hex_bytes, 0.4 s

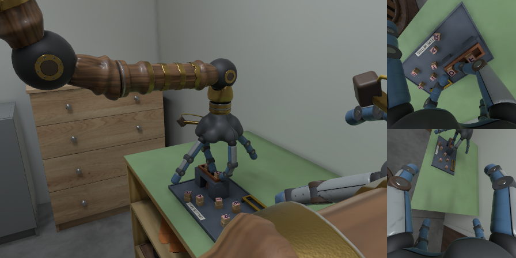R 219 210 324, -5 64 77, 100 3 4, 195, tips 0 -110 179, 109 0 179, 0 109 179, -109 0 179. L 65 415 798, -2 100 1, -54 -2 84, 29, tips 0 24 179, 142 0 161, 0 -25 179, -139 0 162. Camera 508, -1 34 94, 100 1 0

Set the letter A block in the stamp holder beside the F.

800800800800800800000800800800800800800800800800800800800A037C88308227DF9D6DB48008008008118007F88008008007D98007EA
